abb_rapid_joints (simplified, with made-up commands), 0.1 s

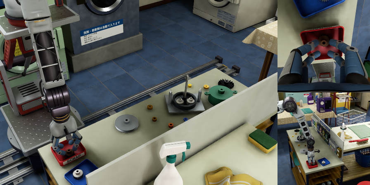R joints 10 70 92 0 18 86, 735 -100 33, 0 0 -100, -12 -99 0, 26, tips 18 -20 147, 18 22 146, -18 18 146, -18 -17 146. Torso joints 565. Base. Camera 1538 -338 911, -64 46 -61, 58 82 0
MoveAbsJ [10.2,70.2,92.0,0.5,17.7,86.1], v10, fine, tool0;
g_MoveTo 25.9;
Set_thumb [18.4,-19.9,146.7];
Set_index [18.4,22.0,146.4];
Set_middle [-18.4,17.9,146.5];
Set_ring [-18.4,-17.3,146.5];
Set_torso [565.3];
Set_base [0.0,0.0,0.0];

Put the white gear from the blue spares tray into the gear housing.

MoveAbsJ [10.2,68.4,92.9,0.4,18.6,85.9], v80, fine, tool0;
g_MoveTo 22.8;
Set_thumb [18.4,-19.1,146.7];
Set_index [18.4,19.9,146.4];
Set_middle [-18.4,19.0,146.5];
Set_ring [-18.4,-18.7,146.5];
Set_base [0.0,0.2,0.0];
